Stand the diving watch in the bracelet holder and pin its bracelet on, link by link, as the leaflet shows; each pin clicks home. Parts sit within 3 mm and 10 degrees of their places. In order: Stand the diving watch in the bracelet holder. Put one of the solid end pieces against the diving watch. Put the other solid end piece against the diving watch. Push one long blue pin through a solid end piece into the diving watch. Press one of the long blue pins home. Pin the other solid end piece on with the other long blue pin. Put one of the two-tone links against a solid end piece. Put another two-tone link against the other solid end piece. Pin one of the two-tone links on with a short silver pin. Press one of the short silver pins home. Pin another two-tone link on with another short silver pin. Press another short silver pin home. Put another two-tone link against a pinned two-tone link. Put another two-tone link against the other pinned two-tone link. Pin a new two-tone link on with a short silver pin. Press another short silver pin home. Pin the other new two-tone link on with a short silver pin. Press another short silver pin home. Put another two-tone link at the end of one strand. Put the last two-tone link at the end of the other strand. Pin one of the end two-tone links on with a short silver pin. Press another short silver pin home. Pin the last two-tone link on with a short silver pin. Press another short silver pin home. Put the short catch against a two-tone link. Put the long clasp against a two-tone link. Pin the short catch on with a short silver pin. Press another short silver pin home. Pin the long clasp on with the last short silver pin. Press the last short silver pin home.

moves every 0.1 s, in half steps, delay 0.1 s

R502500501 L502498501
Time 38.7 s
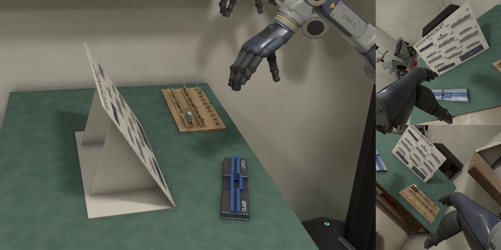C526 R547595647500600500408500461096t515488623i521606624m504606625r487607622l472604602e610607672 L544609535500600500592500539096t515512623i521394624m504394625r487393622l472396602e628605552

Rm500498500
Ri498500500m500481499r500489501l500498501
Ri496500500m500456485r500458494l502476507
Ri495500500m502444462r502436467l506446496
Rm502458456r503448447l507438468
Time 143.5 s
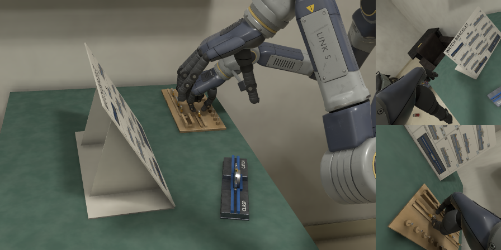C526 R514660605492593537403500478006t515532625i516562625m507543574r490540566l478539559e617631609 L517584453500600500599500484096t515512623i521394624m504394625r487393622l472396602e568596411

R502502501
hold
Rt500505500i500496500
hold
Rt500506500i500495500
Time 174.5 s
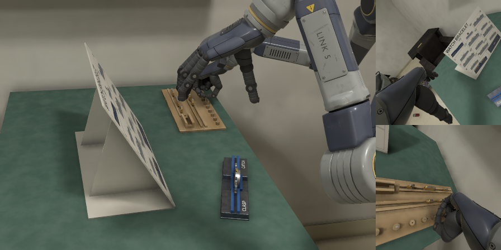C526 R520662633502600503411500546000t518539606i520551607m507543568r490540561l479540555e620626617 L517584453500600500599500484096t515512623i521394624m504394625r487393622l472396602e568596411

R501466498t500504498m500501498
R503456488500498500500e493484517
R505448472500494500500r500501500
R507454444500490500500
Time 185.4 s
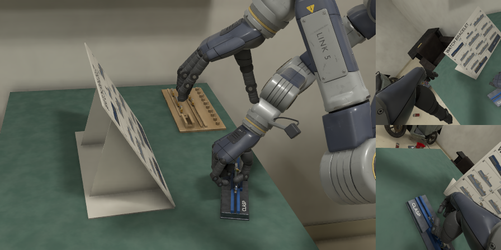C526 R530660500499600503409500458004t518533607i518561608m506543574r490540566l479539560e579624584 L517584453500600500599500484096t515512623i521394624m504394625r487393622l472396602e568596411

R501478502
R501464502
R501452502
R502458501
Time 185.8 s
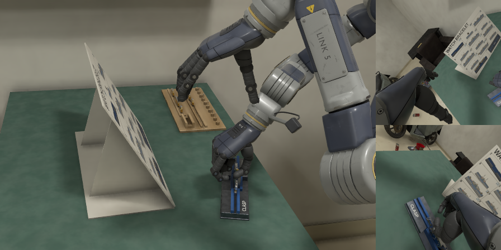C526 R530654500499600503409500458004t518533607i518561608m506543574r490540566l479539560e576621584 L517584453500600500599500484096t515512623i521394624m504394625r487393622l472396602e568596411

R502472501
R504486501
hold
hold
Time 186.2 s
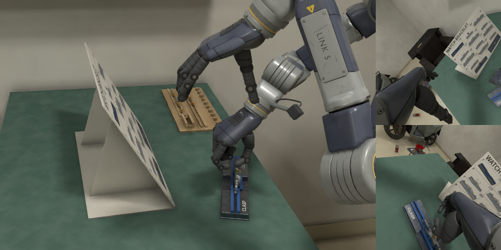C526 R530649500499600503409500458004t518533607i518561608m506543574r490540566l479539560e574620583 L517584453500600500599500484096t515512623i521394624m504394625r487393622l472396602e568596411

hold
Rt500500501i500501502
Rt500493508i498510510
Rt500480517i496527517
Rt498465516i497536513
Rt498465509i499531505
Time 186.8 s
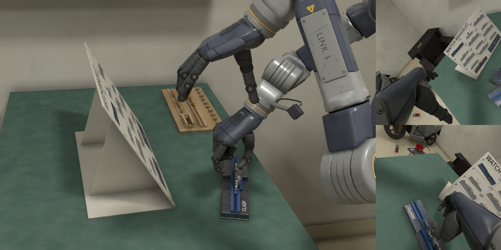C526 R530649500499600503409500458026t518521620i515579623m506543574r490540566l479539560e574620583 L517584453500600500599500484096t515512623i521394624m504394625r487393622l472396602e568596411

Rt498475500i501517499
Rt499487497i501508498
Rt499495498
hold
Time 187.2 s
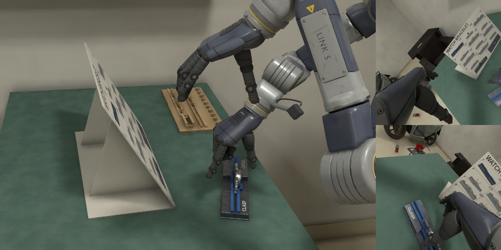C526 R530649500499600503409500458068t516490623i515602625m506543574r490540566l479539560e574620583 L517584453500600500599500484096t515512623i521394624m504394625r487393622l472396602e568596411

hold
hold
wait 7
R499498512t500506501i500498500
R497498528500502500500t500517502i500490500
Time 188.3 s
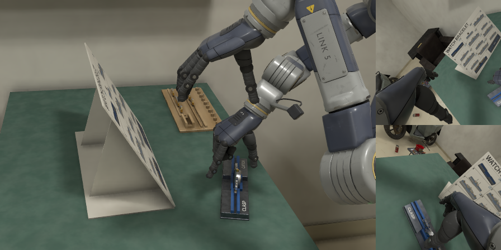C526 R530649500499600503409500458069t515488623i515601625m506543574r490540566l479539560e574620583 L517584453500600500599500484096t515512623i521394624m504394625r487393622l472396602e568596411

R495498550502502501500t500518502i500490500
R491500572502502501500t500515501e526506550
R485500593502504501500t500512500i500492499e535506563
R484500606502504501500t500512500i500489500e545508566
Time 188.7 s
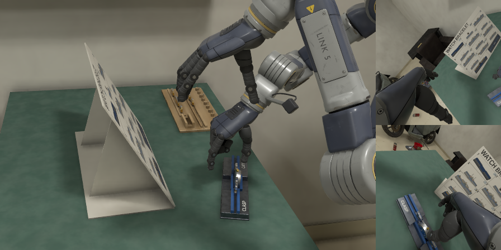C526 R528649513498600504409500459044t515507625i515590626m506543574r490540566l479539560e580622594 L517584453500600500599500484096t515512623i521394624m504394625r487393622l472396602e568596411

R483500609502504501500t500511500i500488500e552508561
R483498609504504501500t500510500i500488500e551504557
R483498609504504501500t500508500i500488500e550500553
R483500609504506501500t500509500i500488500e549498548
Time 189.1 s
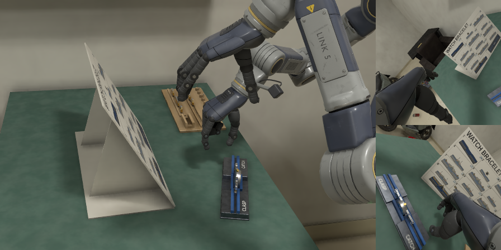C526 R524649536498600506407500462024t515520625i515575626m506543574r490540566l479539560e592623607 L517584453500600500599500484096t515512623i521394624m504394625r487393622l472396602e568596411

R483500609t500510500i500489500e548496544
R483500609504504501500t500503499i500496499r500500499e545492541
R483498611504504501500t501508498i501491498m500500498r500500498l500500498e542490538
R483500611502504501500t500501500i500498500m501500500r499500500l501500500e538488535
